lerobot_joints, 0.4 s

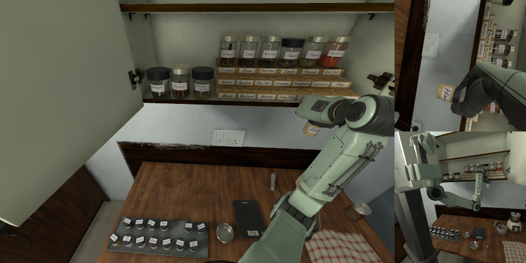R joints 26 55 120 33 -111 -70, 683 -180 715, 69 -45 -56, 56 83 2, 26, tips 20 24 149, 20 85 150, 8 54 76, -14 51 68. Torso joints 771. Base. Head 24 38. Camera 109 35 1004, 72 32 -62, 40 -92 0
{"j1.pos": 25.7, "j2.pos": 54.7, "j3.pos": 119.8, "j4.pos": 33.0, "j5.pos": -111.3, "j6.pos": -70.1, "grip.pos": 23, "thumb_x.pos": 19.5, "thumb_y.pos": 24.3, "thumb_z.pos": 148.8, "index_x.pos": 19.6, "index_y.pos": 85.0, "index_z.pos": 150.0, "middle_x.pos": 8.3, "middle_y.pos": 54.1, "middle_z.pos": 76.0, "ring_x.pos": -13.6, "ring_y.pos": 51.3, "ring_z.pos": 67.6, "t1.pos": 771.2, "forward.pos": 0.0, "left.pos": 0.0, "turn_left.pos": 0.0, "pan.pos": 23.8, "tilt.pos": 38.0}

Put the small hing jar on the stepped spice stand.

{"j1.pos": 28.8, "j2.pos": 67.1, "j3.pos": 105.7, "j4.pos": 36.9, "j5.pos": -110.8, "j6.pos": -72.1, "grip.pos": 9, "thumb_x.pos": 20.6, "thumb_y.pos": 42.1, "thumb_z.pos": 145.5, "index_x.pos": 21.6, "index_y.pos": 67.1, "index_z.pos": 146.0, "middle_x.pos": 8.3, "middle_y.pos": 54.2, "middle_z.pos": 76.0, "ring_x.pos": -13.5, "ring_y.pos": 50.5, "ring_z.pos": 68.1, "t1.pos": 771.2, "forward.pos": 0.1, "left.pos": 0.0, "turn_left.pos": 0.0, "pan.pos": 23.8, "tilt.pos": 38.0}
